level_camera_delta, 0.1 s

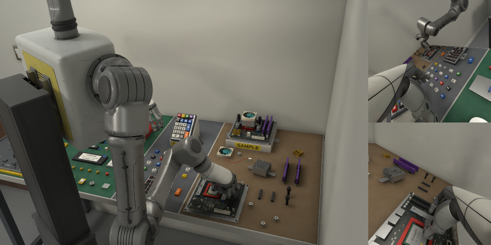R 85 849 932, 6 99 15, 93 0 -37, 6, tips 17 34 123, 18 67 124, 7 47 75, -11 45 66. L -215 747 1274, 1 100 0, -76 0 65, 104, tips 9 10 133, 25 -112 135, 7 -113 135, -11 -113 131. Base. Camera 880, -4 51 86, 100 7 0

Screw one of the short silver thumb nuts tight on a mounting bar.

R506485496498486500506t499496499i499504499m500500502r501499504 L500500500 B500500500
